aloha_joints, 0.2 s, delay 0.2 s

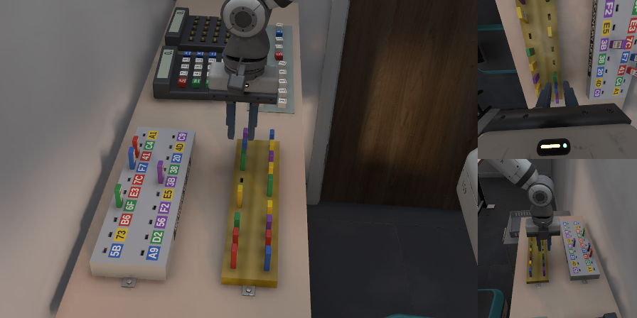R joints 3 28 106 0 45 84, 573 -30 67, 1 0 -100, 100 6 1, 23. Torso joints 452. Camera 498 773 636, 8 -78 -62, -99 -12 3
[0.057, 0.484, 1.858, -0.002, 0.788, 1.459, 0.21, 0.452]

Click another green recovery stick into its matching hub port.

[0.059, 0.505, 1.893, -0.003, 0.737, 1.458, 0.21, 0.452]
